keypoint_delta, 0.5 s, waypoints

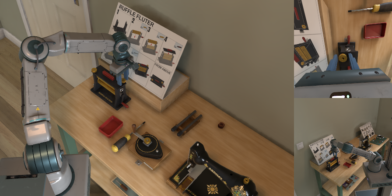R -109 1158 1119, 0 100 0, -64 0 -77, 35. Base. Camera 1305, 0 75 66, 100 0 0

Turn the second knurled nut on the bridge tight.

R499500500443500507560500493 B500500500
